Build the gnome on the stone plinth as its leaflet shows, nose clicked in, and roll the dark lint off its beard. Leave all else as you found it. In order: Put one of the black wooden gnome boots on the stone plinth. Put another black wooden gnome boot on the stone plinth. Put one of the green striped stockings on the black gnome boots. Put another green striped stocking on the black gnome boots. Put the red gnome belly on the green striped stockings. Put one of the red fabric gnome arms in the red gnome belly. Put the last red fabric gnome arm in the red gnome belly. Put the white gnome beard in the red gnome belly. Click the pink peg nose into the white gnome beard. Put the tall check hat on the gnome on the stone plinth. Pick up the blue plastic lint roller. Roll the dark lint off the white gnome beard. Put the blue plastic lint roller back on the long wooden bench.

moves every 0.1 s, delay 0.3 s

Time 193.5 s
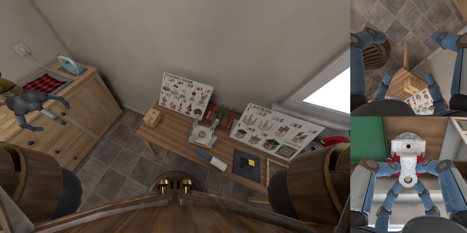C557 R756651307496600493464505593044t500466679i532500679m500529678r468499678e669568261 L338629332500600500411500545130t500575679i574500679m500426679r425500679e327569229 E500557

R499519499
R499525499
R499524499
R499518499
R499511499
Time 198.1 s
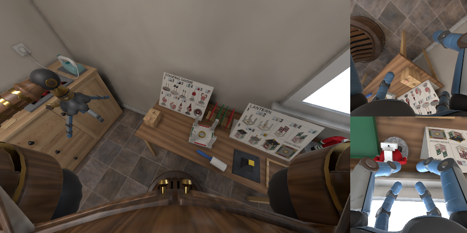C557 R730622311499600493461506592053t500464679i536500679m500537679r463500679e670545231 L377645345502600506410500544122t500576679i646500657m500435679r355500659e328582248 E500557

R439499507e495484490 L534514510502500499500t500488500m500512500
R443499506501498502500e491464498 L532513510502500499500t500488500m500512500
R446499505501497502500e489457502 L530511510502499499500t500488500m500512500
R444498505501497502500e491467503 L531512509502499498500t500488500m500511500
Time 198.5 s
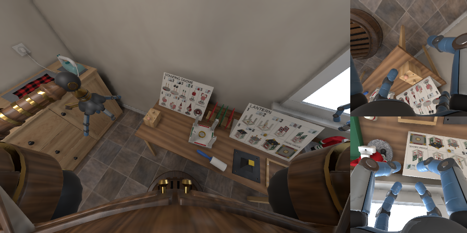C557 R704622314500600495457505590054t500464679i537500679m500537679r463500679e667541220 L393652350503600507410499544093t500562679i646500657m500450679r355500659e331587259 E500557

R441498506502498501500e494480503 L533513509t500488500m500506500
R439499506502498501500e496488504 L535514510502500499500t500488500m500504500
R438499506501497501500e499495506 L535513510t500494500m500503499
R438499507501497502500e502501510 L535513510502500499500t500493497i497500503m500515494r501500501
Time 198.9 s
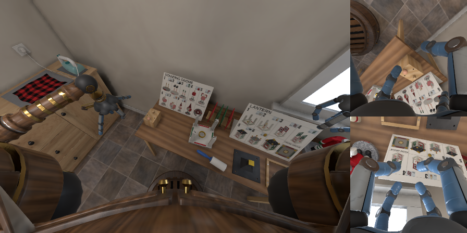C557 R679622317500600496454504588054t500464679i537500679m500537679r463500679e663526220 L408658354504599510410500543063t500546679i646500657m500464679r355500659e335593270 E500557

R438500507501497502500e508515511 L535514510502500499500t500497500i500500501m500501500r499500499
R438499507501497501500e510519515 L535514510502500499500t500496499i499500501m500504498r499500499
R439499506501497501500e506509522 L536513510503500499500t500503502i501500499m500493503r498500498
R439499506501497501500e502498530 L535513511t500500501
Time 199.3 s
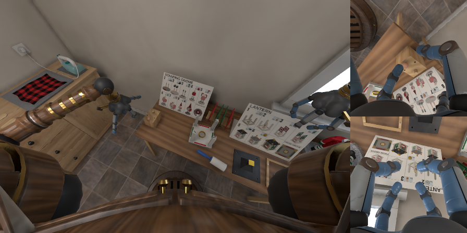C557 R653621320500600497450502587054t500464679i537500679m500537679r463500679e662521222 L423664359505599512409500542044t500535678i646500658m500472677r355500659e341599283 E500557

R438499506501497501500e506511534 L534513510502499499500t500499501
R442499506501498501500e508520535 L528511508r497500497
R449500505501498501500e504511536 L521508506502500499500
R461499503501498501500 L512504502
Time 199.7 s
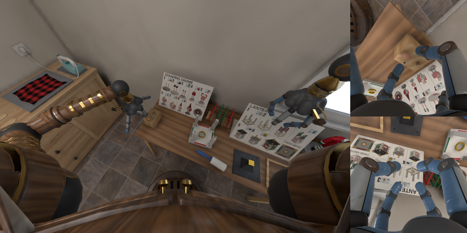C557 R626621323500600499447501585054t500464679i537500679m500537679r463500679e664524231 L439670364506599514409500542045t500534679i644500659m500470678r356500660e350605295 E500557

R472498501 L504501500
R484499500500499501500
hold
hold
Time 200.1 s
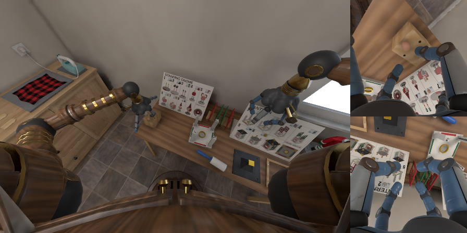C557 R604621326500600500444500583054t500464679i537500679m500537679r463500679e666528244 L449674367507599516409500542044t500532679i644500659m500468679r356500660e356609300 E500557

R500499499
hold
L498499499
L497499499
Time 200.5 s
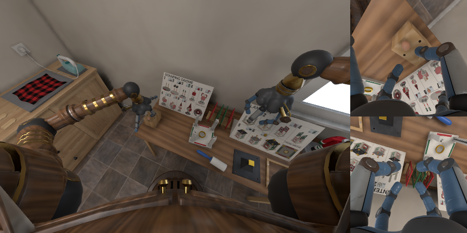C557 R601621326500600500443500582054t500464679i537500679m500537679r463500679e666528248 L449674367507598516409500542044t500532679i644500659m500468679r356500660e356609301 E500557

hold
hold
L498509498
L498520498
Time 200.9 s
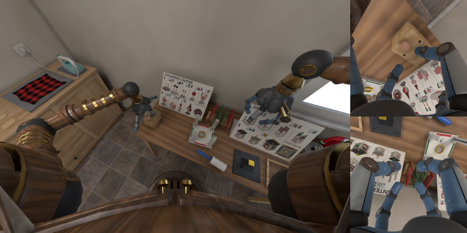C557 R600621326499600500443500582054t500464679i537500679m500537679r463500679e666528248 L449674367507598516409500542044t500532679i644500659m500468679r356500660e356609300 E500557

L498526498
L499528498
L499523498
L499516499
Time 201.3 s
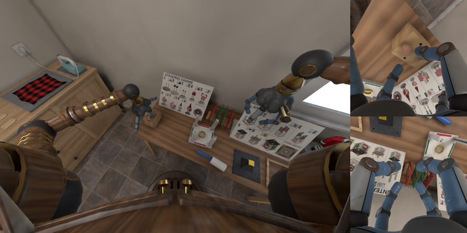C557 R601621326499600500443500582054t500464679i537500679m500537679r463500679e666528248 L449678367507598516409500542044t500532679i644500659m500468679r356500660e356611299 E500557

L500508499
hold
hold
L499499499t500497500m500503500r498500498
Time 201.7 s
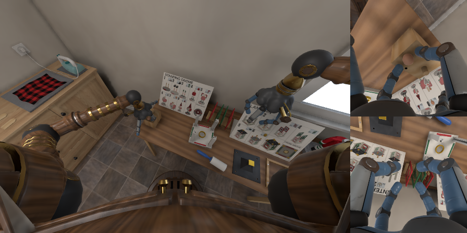C557 R601621326499600500443500582054t500464679i537500679m500537679r463500679e666528248 L448688367507598516409500542044t500532679i644500659m500468679r356500660e357615297 E500557

Lt500495500m500506500
Lt500495500
Lt500495500m500506500
Lt500495500m500506500
Lt500495500m500506500
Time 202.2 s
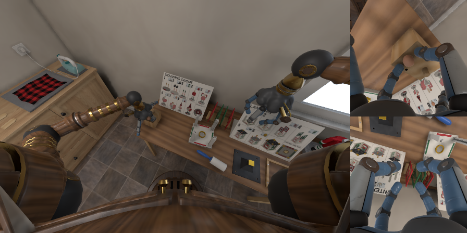C557 R601621326499600500443500582054t500464679i537500679m500537679r463500679e666528248 L448689367507598516409500542039t500529679i644500659m500471679r357500660e357616297 E500557

Lt500495500m500506499
Lt500497500m500502499
Lt500497498i501500499m500506497
Lt500494496i498500502m500510494r501500500
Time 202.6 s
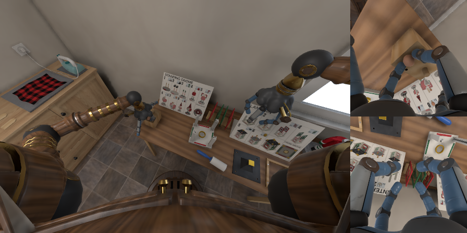C557 R601621326499600500443500582054t500464679i537500679m500537679r463500679e666528248 L448689367507598516409500542026t500523679i644500659m500478680r357500661e357616297 E500557

Li493500506m500510495r505500504
Lt500497498i493500506m500505498r505500504
hold
Lt500496498
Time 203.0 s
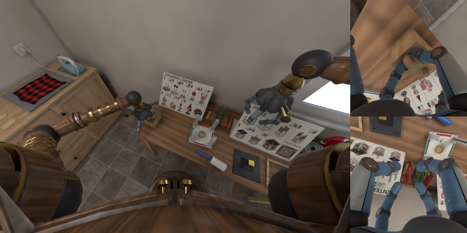C557 R601621326499600500443500582054t500464679i537500679m500537679r463500679e666528248 L448689367507598516409500542023t500522679i643500660m500479679r359500662e357616297 E500557

hold
L499498499
L499494499
L500489499
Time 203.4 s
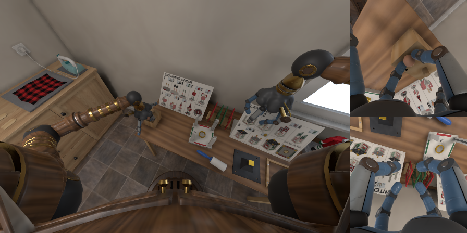C557 R601621326499600500443500582054t500464679i537500679m500537679r463500679e666528248 L448689367507598516409500542023t500522679i637500666m500479679r366500668e357616297 E500557

L500485499
L500481499e498489507
L499473499
L500463499
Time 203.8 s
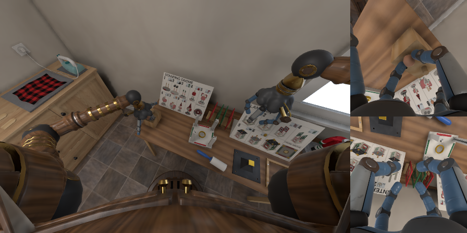C557 R601621326499600500443500582054t500464679i537500679m500537679r463500679e666528248 L448686367507598516409500542023t500522679i636500666m500479679r366500668e357615297 E500557

L503454497m500506497r498500498
L507448496t500495498i499500501m500507497r499500499
L514447493t500494497i497500502m500508496r499500500
L521449489t500493497i495500503m500509496r499500500
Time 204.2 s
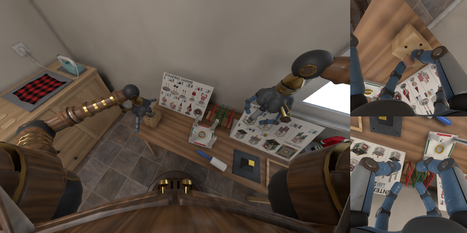C557 R601621326499600500443500582054t500464679i537500679m500537679r463500679e666528248 L449675367507598516409500542023t500522679i636500666m500479679r366500668e355609300 E500557

L526452486t500493496i496500503m500510495r501500500e514477529
L528454486t500492496m500512494r502500502e517475531
L525459487i501500499e516471529
L521465488r499500499e510461525
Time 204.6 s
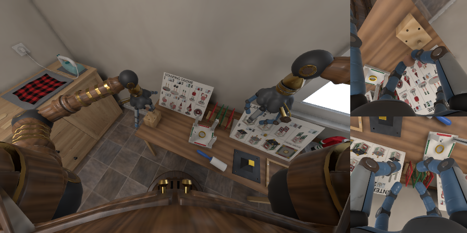C557 R601621326500600500443500582054t500464679i537500679m500537679r463500679e666528248 L454652364507598516409500542022t500521679i631500670m500480679r368500669e357600308 E500557

L516473491r501500501e508466519
L510482494i497500502r504500502
L504491497i495500503r503500502
Lt500493497i496500502m500509496r502500501
